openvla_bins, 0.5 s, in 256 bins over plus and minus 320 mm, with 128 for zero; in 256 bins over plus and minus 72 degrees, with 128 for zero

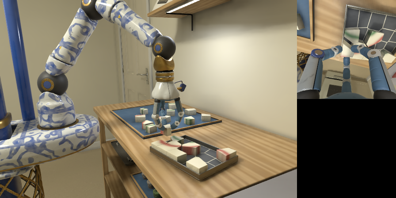R 60 87 700, 5 98 20, 22 18 -96, 25, tips 0 -20 146, 18 10 147, -17 11 146. Base. Camera 310, -4 -98 -19

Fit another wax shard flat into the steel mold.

128 133 129 124 122 128 18 128 128 128 128 128 128 128 128 128 128 128 128
